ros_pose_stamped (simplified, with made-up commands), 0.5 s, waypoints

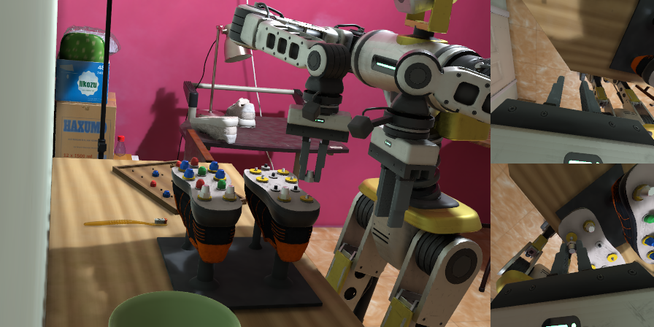R 318 103 1022, 0 0 -100, 88 -48 0, 16. L 330 359 1047, 0 0 -100, -14 -99 0, 30. Base. Camera 892 1043 1350, -41 -87 -28, -91 39 12
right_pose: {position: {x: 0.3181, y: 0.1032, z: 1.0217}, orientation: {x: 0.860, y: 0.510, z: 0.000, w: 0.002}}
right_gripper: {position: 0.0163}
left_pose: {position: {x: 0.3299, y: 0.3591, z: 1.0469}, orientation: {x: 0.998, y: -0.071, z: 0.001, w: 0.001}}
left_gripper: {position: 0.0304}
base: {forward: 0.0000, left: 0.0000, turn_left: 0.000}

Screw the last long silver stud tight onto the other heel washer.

right_pose: {position: {x: 0.3187, y: 0.1052, z: 1.0009}, orientation: {x: 0.853, y: 0.522, z: 0.000, w: 0.003}}
right_gripper: {position: 0.0104}
left_pose: {position: {x: 0.3300, y: 0.3588, z: 1.0470}, orientation: {x: 0.998, y: -0.071, z: 0.001, w: 0.002}}
